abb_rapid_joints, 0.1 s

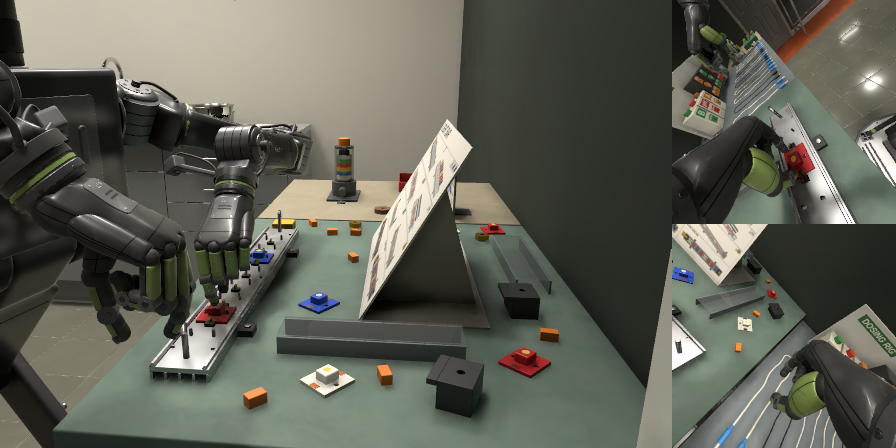R joints 78 70 -65 128 77 -71 30, 420 -223 151, 0 -1 -100, 88 47 0, 15, tips 15 26 124, 15 68 125, 6 44 75, -10 40 66, -21 39 60. L joints 64 49 -72 136 72 -63 8, 312 55 57, 1 -1 -100, -25 97 -1, 15, tips 15 -26 124, 15 -67 125, 7 -44 66, -10 -42 58, -22 -40 53. Torso joints 376. Base. Camera 729 -573 368, -33 90 -28, 94 35 0
T_ROB_R: MoveAbsJ [78.1,70.4,-64.8,127.9,77.1,-71.3,30.1], vmax, fine, tool0;
T_ROB_R: g_MoveTo 15.4;
T_ROB_R: Set_thumb [14.7,25.6,124.4];
T_ROB_R: Set_index [15.1,68.1,125.4];
T_ROB_R: Set_middle [6.2,43.7,74.8];
T_ROB_R: Set_ring [-10.3,39.8,66.4];
T_ROB_R: Set_little [-21.4,38.6,59.5];
T_ROB_L: MoveAbsJ [64.2,49.0,-71.8,135.8,71.7,-63.4,7.9], vmax, fine, tool0;
T_ROB_L: g_MoveTo 14.8;
T_ROB_L: Set_thumb [14.9,-26.0,123.7];
T_ROB_L: Set_index [15.2,-67.4,125.2];
T_ROB_L: Set_middle [6.9,-44.2,66.0];
T_ROB_L: Set_ring [-10.0,-42.1,57.6];
T_ROB_L: Set_little [-21.6,-39.9,52.8];
Set_torso [376.0];
Set_base [0.0,0.0,0.0];

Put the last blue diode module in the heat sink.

T_ROB_R: g_MoveTo 15.2;
T_ROB_R: Set_thumb [14.9,25.0,124.5];
T_ROB_R: Set_index [15.3,68.0,125.7];
T_ROB_R: Set_middle [6.1,43.8,74.1];
T_ROB_R: Set_ring [-10.4,39.9,65.9];
T_ROB_R: Set_little [-21.1,39.1,58.9];
T_ROB_L: MoveAbsJ [66.8,52.7,-69.7,127.2,88.6,-63.5,-14.9], vmax, fine, tool0;
T_ROB_L: g_MoveTo 15.2;
T_ROB_L: Set_thumb [15.2,-26.3,123.8];
T_ROB_L: Set_index [15.4,-68.4,125.1];
T_ROB_L: Set_middle [5.8,-44.7,71.0];
T_ROB_L: Set_ring [-10.0,-40.0,61.8];
T_ROB_L: Set_little [-20.9,-39.3,56.0];
